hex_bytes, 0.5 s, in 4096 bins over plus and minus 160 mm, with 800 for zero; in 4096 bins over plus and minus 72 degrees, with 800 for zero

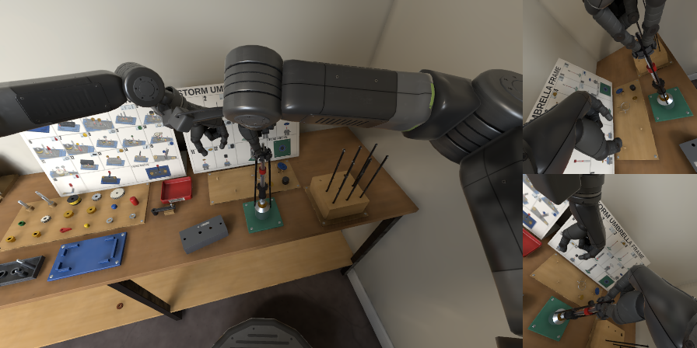R -10 304 356, 17 98 10, -19 -7 98, 0, tips 15 38 125, 16 55 126, 7 44 66, -10 42 59, -22 40 54. L -129 374 430, 1 100 0, -83 0 -55, 20, tips 15 -22 124, 15 -71 125, 6 -44 75, -10 -40 66, -21 -39 59. Base. Head 1 44. Camera 596, 0 74 67, 100 0 0

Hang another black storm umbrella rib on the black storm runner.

800800800800800800E917FD7958007F18768008008008148017FE8158037ED822800800800800800800C9D800800800800800800800800800800800800800800800800800800800800
